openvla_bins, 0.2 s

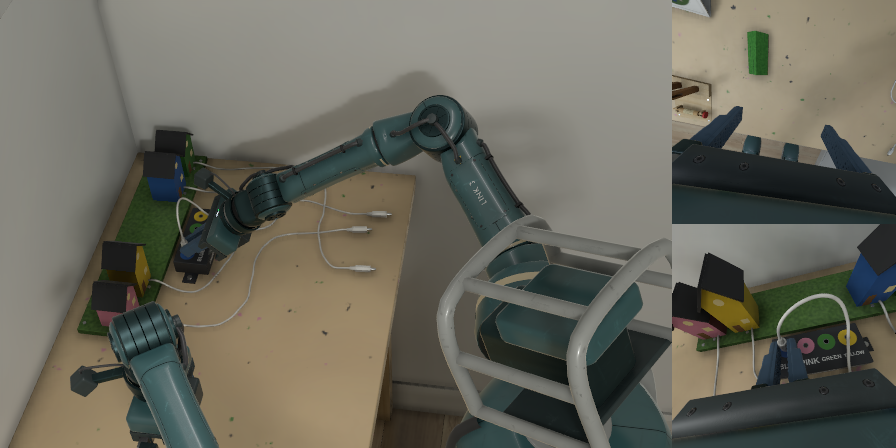R -249 36 1729, -69 38 62, 17 -74 65, 11. L -200 263 1261, 5 68 74, 16 -73 66, 110. Base. Camera 2134, -5 -68 -73

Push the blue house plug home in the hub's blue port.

128 132 133 128 127 129 1 128 128 128 128 128 128 255 128 128 128
